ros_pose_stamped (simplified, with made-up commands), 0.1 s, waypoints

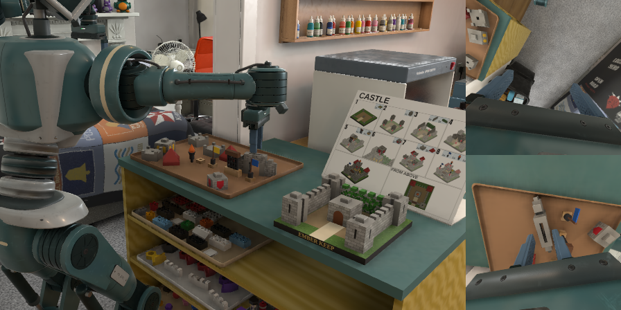R 416 -411 893, 0 -1 -100, -100 0 0, 34. L 478 233 1102, 0 0 -100, 0 100 0, 110. Base. Camera -820 -830 1322, 88 35 -33, 38 -93 2
right_pose: {position: {x: 0.4158, y: -0.4105, z: 0.8928}, orientation: {x: 0.707, y: -0.707, z: 0.004, w: 0.000}}
right_gripper: {position: 0.0338}
left_pose: {position: {x: 0.4778, y: 0.2330, z: 1.1018}, orientation: {x: 0.000, y: 1.000, z: 0.000, w: 0.000}}
left_gripper: {position: 0.1100}
base: {forward: 0.0000, left: 0.0000, turn_left: 0.000}

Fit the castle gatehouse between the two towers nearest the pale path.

right_pose: {position: {x: 0.4150, y: -0.4112, z: 0.8911}, orientation: {x: 0.707, y: -0.707, z: 0.004, w: -0.001}}
left_pose: {position: {x: 0.4779, y: 0.2333, z: 1.1022}, orientation: {x: 0.000, y: 1.000, z: 0.000, w: 0.000}}
base: {forward: 0.0006, left: 0.0003, turn_left: 0.000}
